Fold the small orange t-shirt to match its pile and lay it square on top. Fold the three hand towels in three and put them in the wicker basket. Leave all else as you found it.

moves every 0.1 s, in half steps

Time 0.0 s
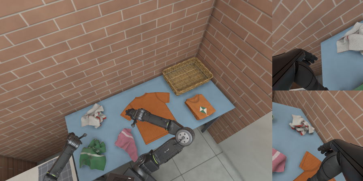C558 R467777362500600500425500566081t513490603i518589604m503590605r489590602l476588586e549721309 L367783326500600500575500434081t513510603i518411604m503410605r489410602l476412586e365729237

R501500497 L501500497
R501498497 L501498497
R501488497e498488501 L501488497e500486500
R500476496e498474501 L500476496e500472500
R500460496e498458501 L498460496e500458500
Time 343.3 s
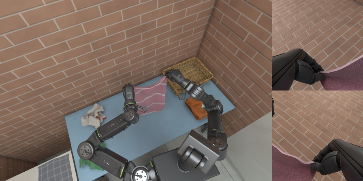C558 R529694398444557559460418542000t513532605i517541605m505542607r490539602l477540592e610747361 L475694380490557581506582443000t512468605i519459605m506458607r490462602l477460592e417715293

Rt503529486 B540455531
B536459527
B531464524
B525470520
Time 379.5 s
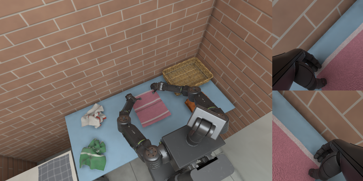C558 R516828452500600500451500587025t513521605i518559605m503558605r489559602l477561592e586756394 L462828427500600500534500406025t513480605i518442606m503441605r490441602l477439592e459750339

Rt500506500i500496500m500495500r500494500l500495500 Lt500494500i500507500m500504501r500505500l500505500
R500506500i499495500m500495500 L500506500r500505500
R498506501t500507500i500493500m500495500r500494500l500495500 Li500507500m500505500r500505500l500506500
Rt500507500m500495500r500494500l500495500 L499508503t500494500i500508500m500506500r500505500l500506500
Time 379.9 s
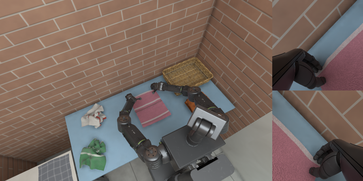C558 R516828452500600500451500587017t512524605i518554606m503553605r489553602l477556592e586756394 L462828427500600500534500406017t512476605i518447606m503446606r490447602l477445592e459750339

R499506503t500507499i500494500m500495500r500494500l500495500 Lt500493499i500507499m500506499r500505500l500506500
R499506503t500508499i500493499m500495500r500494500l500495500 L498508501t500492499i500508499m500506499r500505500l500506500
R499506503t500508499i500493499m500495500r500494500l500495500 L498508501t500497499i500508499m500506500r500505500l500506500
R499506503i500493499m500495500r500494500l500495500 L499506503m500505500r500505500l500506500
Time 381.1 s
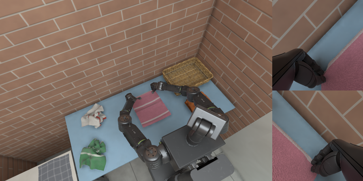C558 R515828453500600500451500587000t511530605i518540605m503543606r489538602l476540592e584756394 L461828429500600500534500406001t513474605i517461604m503459604r490462602l477460592e460750340

Rt505531486m501491496 Lt503471487
hold
Rm499489495 Lm500506497
Ri498490495
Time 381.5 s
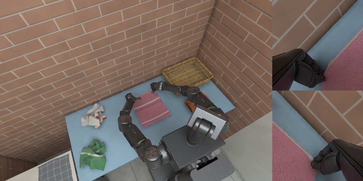C558 R515828453500600500451500587000t511536604i518537604m505545607r489538602l476540592e584756394 L461828428500600500534500406000t513473605i518461604m504459604r490462602l477460592e460750340

hold
Rm502488494
Ri499490494
R505502497 L501500497
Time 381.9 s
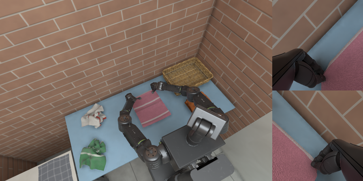C558 R515828453500600500451500587000t510539603i517536603m505544607r489538602l476540592e584756394 L461828429500600500534500406000t513473605i518461604m504460605r490462602l477460592e460750340

R505492496501500502500 L502492495503500501500
R506482493i499490495 L505482491
R507474490504500503500 L505476487505500502500
R507472488 L505470487
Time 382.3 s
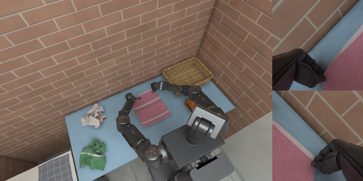C558 R515826453499600501451499587000t510541602i517537603m507544607r489538602l476540592e588755395 L461825428499600501534501406000t513473605i518461605m504460604r490462602l477460592e457748338

R507472488504498503500 L505472487504500500500
R507478490 L504478489
R504486494
Rt505514494i499495497m497492495r500504500l500504500 L503494496
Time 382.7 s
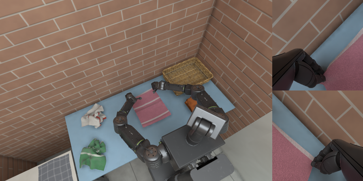C558 R516821452498600503450497587000t510541602i517536603m507544607r489538602l476540592e592753396 L462821426499600503534503406000t513473605i518461605m504460604r490462602l477460592e454746336

Rt504508497i500498499m497493496
Rt504504498i501500500m498495497
Rt504498500i501502501m500497498
R499502498i501502501r500501500
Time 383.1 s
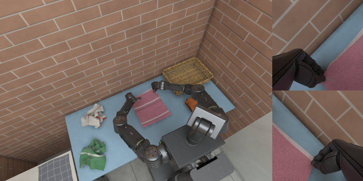C558 R516821452498600502450497587000t510540602i518538604m503544607r489542602l476544592e592753396 L462821426499600503534503406000t513473605i518461605m504460604r490462602l477460592e453746336

R496506497500502500500t503492502i501507503m500504500r500507501l499506501
R493508499499504498500t502480502i501520503m500514500r500513501l499516501
R490512498t502472502i503528502m499522500r500521501l499522500
R488512499496504497500i500523500m500516499r501516500l501517499
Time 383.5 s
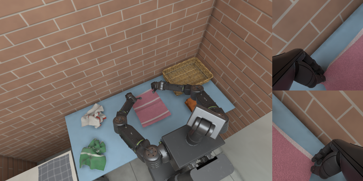C558 R515822452499600502452498588019t512523604i520554608m503556607r489554603l475558593e590754396 L462821426499600503534503406000t513473605i518461605m504460604r490462602l477460592e453746336

R487512500496504497500i499515498m500512499l501510499
R489510501i498506498r500507499l501506499
R493508499499504498500
R497504499500502500500t501500500i499500499
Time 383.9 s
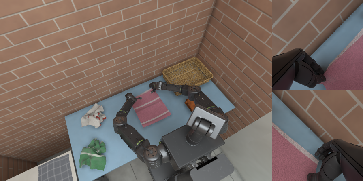C558 R513824452500600500453500588045t512511604i518568606m503568606r490566602l476569592e586754395 L462821426499600503534503406000t513473605i518461605m504460604r490462602l477460592e453746336

hold
hold
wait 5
R503508496
R502514495
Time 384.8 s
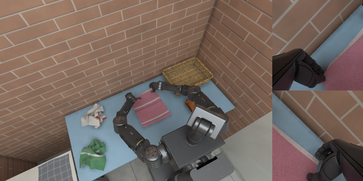C558 R513824452500600500454500589044t513511604i518568605m503568606r489568602l476570592e586755395 L462821426499600503534503406000t513473605i518461605m504460604r490462602l477460592e453746336

R502520495
R502520495
R503516496
hold
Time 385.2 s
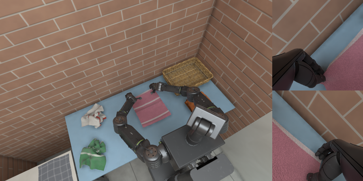C558 R513827452500600500454500589044t513511604i518568605m503568606r489568602l476570592e585756394 L462821426499600503534503406000t513473605i518461605m504460604r490462602l477460592e453746336

hold
hold
Rm501499499
R501504497
hold
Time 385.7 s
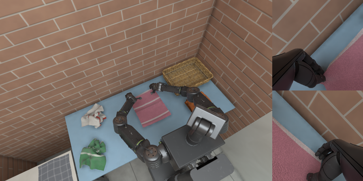C558 R513828452500600500454500589044t513511604i518568605m504567605r489568602l476570592e584756394 L462821426499600503534503406000t513473605i518461605m504460604r490462602l477460592e453746336

R501504497
R501504497t500500501
R501506497m500500501
Ri500499500
hold
Rm499501500
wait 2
Rt500504500i500495500m500495500r500495500l500495500
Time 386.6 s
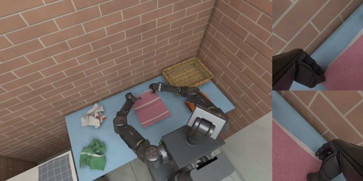C558 R513828452500600500454500589044t512511605i518568605m503567605r489568602l476570592e584756393 L462821426499600503534503406000t513473605i518461605m504460604r490462602l477460592e454746336

R503506496
Rt500505500i500495500r500495500l500495500
R504506494i500495500m500495500r500495500l500495500
Rt500505500i500495500m500495500r500495500l501495500
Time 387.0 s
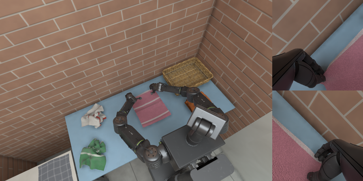C558 R513828451500600500454500589036t512514605i518562605m503561605r489561602l476563592e584756394 L462821426499600503534503406000t513473605i518461605m504460604r490462602l477460592e454746336

Rt501505499i500495500m500495500r500495500l501495500
R505506496t501506500i500495500m500495500r500495500l500495500
Rt501506500i500495500m500495500r500495500l500495500
R504506494i500495500m500495500r500495500l500495500
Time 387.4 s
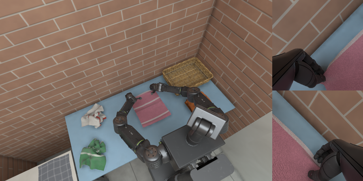C558 R514828451500600500454500589026t512517605i518557605m503555605r489555602l477557592e585757394 L462821426499600503534503406000t513473605i518461605m504460604r490462602l477460592e454746336

Rt500506500i500495500m500495500r500495500l500495500
R504508494t500507500i500494500m500495500r500495500l500495500
Rt500507499i500494500m500495500r500495500l500495500
R505506496t501508499i500494500m500495500r500495500l500495500
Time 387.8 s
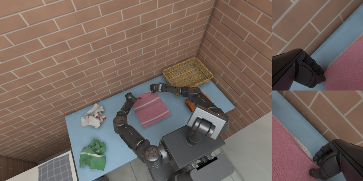C558 R514828450500600500454500589016t512522605i518551606m503549605r489549602l477550592e586757394 L462821426499600503534503406000t513473605i518461605m504460604r490462602l477460592e454746336

R505506496t501508499i500494499m500495500r500495500l500495500
Ri500494500m500495500r500494500l500495500
R504508494t500506500i500494500m500495500r500494500l500495500
Rt500506500i500494500m500494500r500494500l500495500
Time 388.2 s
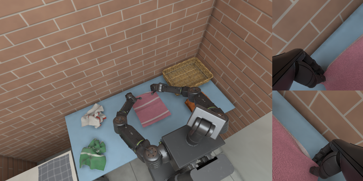C558 R514828450500600500454500589007t512526605i518546606m503546606r489542603l477544592e587757394 L462821426499600503534503406000t513473605i518461605m504460604r490462602l477460592e454746336

Rt500507500i500492498m500494500r500495500l500495500
R503506496t500506499i500495498m501498499
Rt501515495i499491497m501495497
R503508496t503526490i498487494m501491495
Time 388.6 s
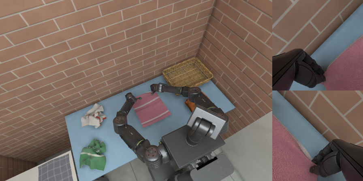C558 R514828449500600500454500589003t512527605i518542605m503543605r489538603l477540592e587757394 L462821426499600503534503406000t513473605i518461605m504460604r490462602l477460592e454746336

Rt504533485i498483492m501490495
hold
hold
hold
hold
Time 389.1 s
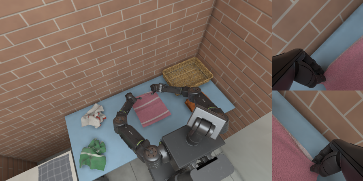C558 R514828449500600500454500589000t513529605i517542606m505542605r489538603l477540592e587757394 L462821426499600503534503406000t513473605i518461605m504460604r490462602l477460592e454746336

R506494493 L502496495501500502500
R508480489503498501500 L504488489
R515460480506498504500 L509476481504500503500
R520446471510496507500t503529486i499483492 L514468469506500504500
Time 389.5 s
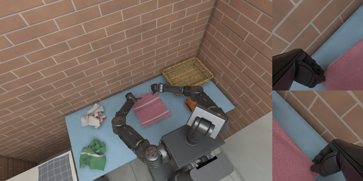C558 R515824448499600502453498588000t513530605i517542605m505542605r489538603l477540592e591756395 L463819425498600504534505406000t513473605i518461605m504460604r490462602l477460592e452745335

R524442462511496506500 L519464460508502503500
R525448455511496506500 L521464455508502503500
R527454450511496506500 L525464449510502502500e462482462
R530460446511494508500 L526464442511502504500e461480459
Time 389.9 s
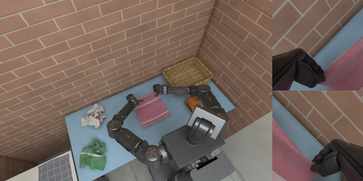C558 R520815440495599510451489587000t512530605i518542605m505542605r489538603l477540592e603754396 L466812417496599510533511406000t513473605i518461605m504460604r490462602l477460592e445743329

R534462440511494508500e565490498 L531464435512504503500
R536466435510494507500e564490494 L533468429513506505500
R537472432511494506500e559494490 L534472427513506505500
R537480432511494506500e556500487 L533478425513506505500
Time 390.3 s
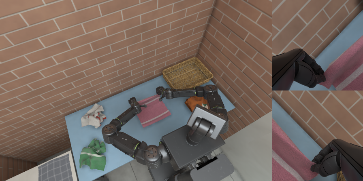C558 R525809430490598516449481584000t512530605i518542605m505542605r489538603l477540592e614753395 L471806406493598518530519406000t514473605i518460605m504460605r490462602l477460592e439741320

R536488435512494507500e552504484 L534488427512506503500
R534498436512494507500 L532496427512504503500
R535508437512494507500 L531508430512504503500
R533518438511496508500 L531518430513504505500
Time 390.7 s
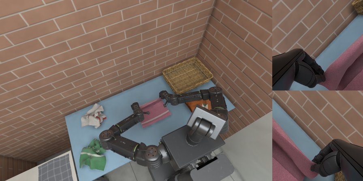C558 R530808419485596523447473580000t512530605i518542606m505542605r489538603l477540592e623755392 L477805394492596526527527408000t514473605i518460605m504460605r490462602l477460592e435743312

R533526438511496508500 L531528430513506505500
R534532440511496508500 L529536431515504504500
R532536441512496507500 L530540433514504502500e501534464
R531538444511498506500e527522472 L528544434512502503500e503534470
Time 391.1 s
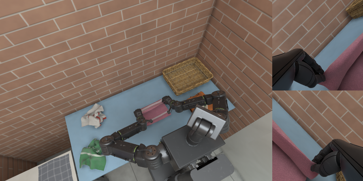C558 R535813410480594529447465577000t512530605i518542606m505542605r489538603l477540592e629759386 L482810383491593534524536410000t514472605i518460605m504460605r490462602l477460592e435750305

R528540447510498507500e521520475 L527546439511502504500e508534474
R527542450510500507500e519520474 L526550442511502504500e510536475
R525542455509500505500 L522550448510500502500e512536479
R522540459507500506500 L520550453508500503500
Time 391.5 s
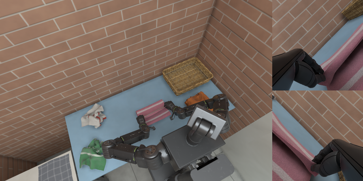C558 R539819401476591534448459575000t512530605i518542606m505542605r489538603l477540592e633763381 L486818374489591540523542412000t514472604i518460605m504460605r490462602l477460592e436756301

R518536467506500504500 L515542462505500502500
R516530477 L511534473505500502500
R509520487 L505522482503500501500
L502514490
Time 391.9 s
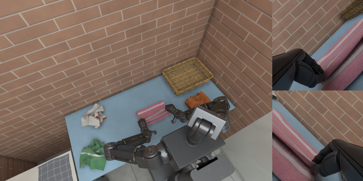C558 R541823398475590536449456574000t512530605i518542606m505542605r489538603l477540592e634767378 L488822370489590543523544413000t514472604i518460605m504460605r490462602l477460592e438761299

hold
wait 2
R502504499t504528487 L501504497t502473488i498516492
R503504496t503521491i499490495m499496497r500504500l499503500 L503504496t501480492i499509495m500501498r499496500l500497500
R502504495t501506497i500504500m499506499r500509500l499509501 L505506496t499493498i500496500m499492500r500491500l499491500
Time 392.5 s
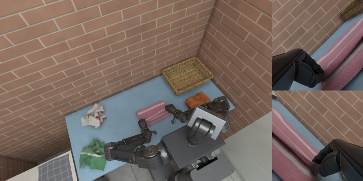C558 R541823397475590536449456574000t512530605i518543606m505542605r489539602l476541592e634767378 L488823369489590543522544413000t514472604i518459605m504459605r489461602l477460592e438761298

R501504493502502499500t500495500i500511500m499512500r500515500l500515500 L505506496497500499500t499503500i500487501m499488500r499485500l499486500
Rt500493500i499512500m499512500r500511500l500514500 Lt498505500i499486500m499487501r500489500l499486500
Rt500492501i499510499m499509501r500508500l501508499 Lt498508501i498488499r500492500l500492500e499502494
Ri500504499m499503500r500505500l501504500 Lt499504501i499496500m500496501r501495500l501495499
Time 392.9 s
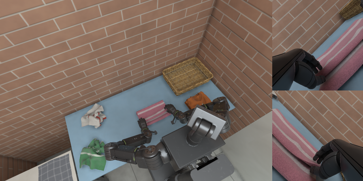C558 R541823397476590537449456574017t512525604i517555606m504555605r489552602l476556592e634768378 L489823369489590542523543413017t513475604i518445605m503446605r489448602l476445592e439761298

Rt500499500r500503500l501501500 Lt500501500
Ri500498500m500499500 Lm500501500
hold
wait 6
R505502491498498501500 L504504494
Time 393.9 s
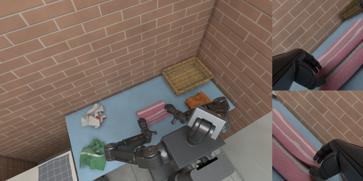C558 R541824397476590537449456574018t512524604i517554605m503555605r489555602l477557592e633768378 L489823369489590542523543413018t513476604i517445606m503445605r490444602l477443591e439762298

R507502481497496499500 L507504488500502500500
R513502467497496499500 L513504476497504499500e503506483
R517502457496494497500 L518504467496504500500e500508471
R521502450494494496500 L520504462496506500500
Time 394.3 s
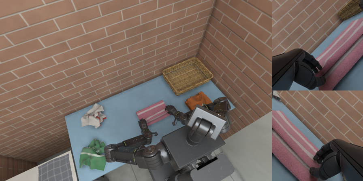C558 R543824392475590535447457574018t512524604i517554605m503555605r489555602l477557592e635767377 L491824366490591541521542412018t513476604i517445606m503445605r490444602l477443591e439763295

R523502450494492496500 L519502460496506500500
R524502451494492496500 L519502460495508498500
R521500455494492496500 L517500461492508497500
R517490461494494496500e513486500 L515490466492506497500t500501501
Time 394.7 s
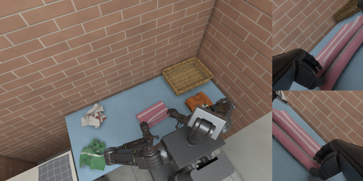C558 R547824384476592530443461573018t512524604i517554605m503555605r489555602l477557592e639766375 L494824359492592538518539410017t513475604i517445606m503445605r490444602l477443591e439763291

R512480470495496494500 L512480474493504499500
R509474482496496495500 L508474483493504499500t499502501
R505476487 L506476489t500501500
R504484494497498499500 L504484494
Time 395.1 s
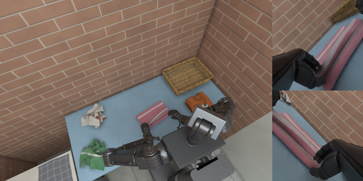C558 R548820380478594527440465572018t512524604i517554605m503555605r489555602l477557592e641764375 L495820356494594534516535408019t512477605i517445606m503445605r490444602l477443591e437761290

R501492497
L501498497t500499500
hold
R501502497
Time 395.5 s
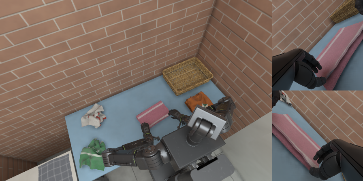C558 R548818380478594526440466572018t512524604i517554605m503555605r489555602l477557592e641763375 L496819355494594534516535408018t513476605i517445606m503445605r490444602l477443591e437761289

hold
hold
hold
R494506507498500496500t500494500i500506500m500506500r500506500l500506500 L504506500496492500500t500505500i500496500m500495500r500496500l500496500
R486510513495502494500t500489500i500511500m500511500r500510500l500511500 L507508501491484500500t500510500i500490500m500490500r500490500l500490500e516526506
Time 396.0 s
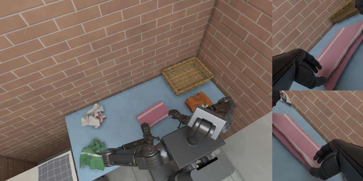C558 R548819380478594526440466572020t512523604i517555605m503556605r489556602l477558592e641763375 L496819355494594534517534408019t513476605i517444606m503445605r490444602l477442591e437761290

R483512519492502493500r500510500 L510512502488478497500t500511500i500490500m500490500r500490500l500490500e525540502
R481512520490504493500 L512512503489476496500l500494500e533550491
R481510520492502493500 L512512503489476496500l500497500e548568462
R482512517492502493500 L512510503489476496500e566582434
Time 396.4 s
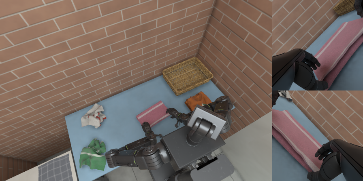C558 R545821383483596521440472575039t512513604i517565605m503566605r489566602l477568592e637764378 L498821356492596526530527408039t513487605i517435606m503435605r490434602l477433591e442769288

R488508512495502494500 L506508499492482497500e557566438
Le534536460
hold
hold
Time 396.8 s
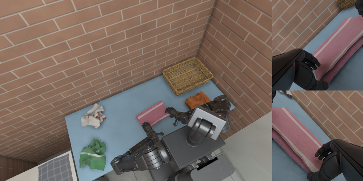C558 R544822385486597519440476576040t512513604i517565605m503566605r489566602l477568592e635764379 L498821356491597522537523410040t513487605i517434606m503435605r490434602l477432591e450777280

hold
L499502498
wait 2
R501514497 L501514497
R501524497 L501526497e510508489
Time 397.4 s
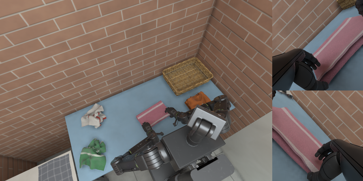C558 R544822385486597519440476576040t512513604i517565605m503566605r489566602l477568592e635764379 L498822356491597522537524410040t513487605i517434606m503435605r490434602l477432591e450778280

R498534496499500503500 L501536497e515512484
R498534496 L499534498e517512483
R500526496 L499526498
hold
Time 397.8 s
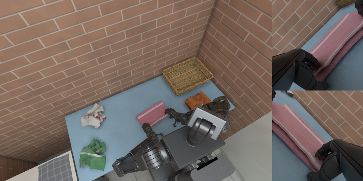C558 R544827385484597519440475576040t512513604i517565605m503566605r489566602l477568592e634766378 L498827356491597522537524410040t512487605i517434606m503435605r490434602l477432591e452780277

L499510498501500502500
hold
L500508500t500501500m501500500
Rt501498500
Rt501497500
R500506500 L499506498
R500504500t501497501 Lm500499500
L499504498
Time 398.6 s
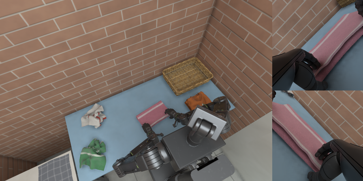C558 R544827385484597519440476576039t512514604i517565605m503566605r489566602l477568592e634766378 L498827356491597522537524410040t512486604i517434606m504434605r490434602l477432591e453780277

Rt501497501
Lt501502500
Lm499500500
Rt501497500
R502504499
Rt501496500
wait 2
R499504498503500501500t500504500i500495500m500495500r500495500l500496500 L500504500503500501500t500496500i500506500m500505500r500505500l500506500
R499504498506500504500 L498504501508500503500t500495500
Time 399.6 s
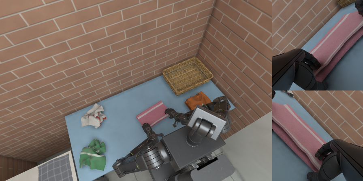C558 R544827385484597519440475576037t513514604i517563605m503564605r489564602l477566592e634766378 L498827356490597523537525410037t513486604i517436606m503436605r490436602l477435592e453780277

R498504501510500507500t500505500m500495500r500495500 L499502503511500506500i500506500m500505500r500505500l500506500
R497504504511500508500t500504500i500495500m500495500r500494500l500496500 L499502503513500505500t500496500i500507499m500505500r500505500l500505500
R497502504511500510500t500504500m500495500r500494500l500496500 L499502503514500507500t500496500i500507499m500505500r500505500l500506500
R497502504513500509500t500504500i500496500m500495500r500494500l500496500 L499502503516500506500i500506500m500505500r500506500
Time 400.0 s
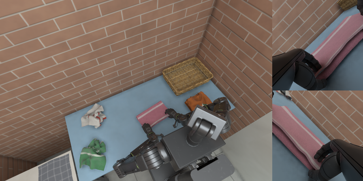C558 R543827386480595525441468574026t513519604i517558605m503558605r489557603l477561592e635767377 L498827357487595530536533413025t513481604i517444605m503442605r490442602l477442591e453780276

R497502504513500509500t500504500i500495500m500495500r500494500l500496500 L497504504516500506500t500496500i500505500m500505500r500506500l500505500
R497502504513500509500t500504500m500495500r500494500l500495500 L497502504513500505500t500496500i500505500m500505500r500506500l500505500
R497504504511500510500t500504500i500495500m500495500r500494500l500495500 L497502504513500505500t500496500i500506500m500506500r500506500l500505500
R497504504511500510500t500505500i500495500m500494500r500494499l500494500 L500502504514500507500t500495500i500506500m500506500r500506500l500505500
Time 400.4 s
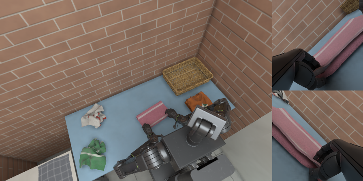C558 R542827387474591532443459572018t513523605i517554605m503553606r489550603l477555592e635769375 L497827358484591538535541416017t513478605i517449606m503447606r490449603l477448592e454781275

R497504504511500510500i500495500m500494500r500494499l500494500 L500504504514500507500t499495500i500506500m500506500r500506500l500505500
R497504504513500509500t499505500i500494500m500494500r500494500l500494500 L499504503514500507500t499494500i500507500m500506500r500506500l500505500
R495504504513500509500t499506500i500494500m500493499r500495500l500494500 L497502504514500507500t499494499i500507499m501507499r500506499l500505500
R497504504513500509500t499507500i500493500m500493499r500495500l500494500 L497502504514500507500t499493499i500509498m501508499r500506499l500505500
